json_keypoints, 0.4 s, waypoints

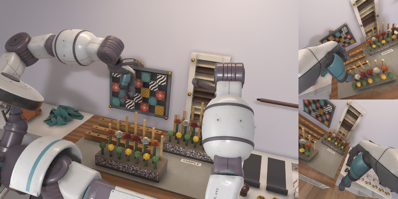R 488 -627 370, 0 0 -100, 100 0 0, 119, tips 21 -14 152, 30 130 154, 6 130 155. L 587 -215 371, 1 -1 -100, -99 -10 0, 59, tips 21 -18 153, 33 -98 155, 9 -98 155. Base. Camera -539 -725 860, 87 31 -38, 36 -93 5
{"right": {"points": [487.8, -627.3, 490.1, 418.4, -627.2, 370.0, 557.4, -627.1, 370.1], "thumb": [21.3, -13.6, 151.9], "index": [29.9, 129.6, 153.6], "middle": [5.7, 130.3, 154.5]}, "left": {"points": [586.5, -213.7, 491.4, 547.7, -219.4, 371.3, 626.7, -211.3, 371.6], "thumb": [21.1, -17.8, 153.2], "index": [33.5, -97.6, 154.8], "middle": [8.8, -97.8, 154.5]}, "base": [0.0, 0.0, 0.000]}

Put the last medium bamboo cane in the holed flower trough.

{"right": {"points": [488.1, -627.1, 490.1, 418.5, -627.1, 370.2, 557.5, -627.1, 370.1]}, "left": {"points": [567.3, -144.9, 535.4, 527.0, -145.0, 415.5, 606.9, -144.9, 415.3], "thumb": [21.2, -17.6, 153.2], "index": [33.5, -97.9, 154.8], "middle": [8.8, -98.0, 154.6]}, "base": [0.1, 0.1, 0.000]}
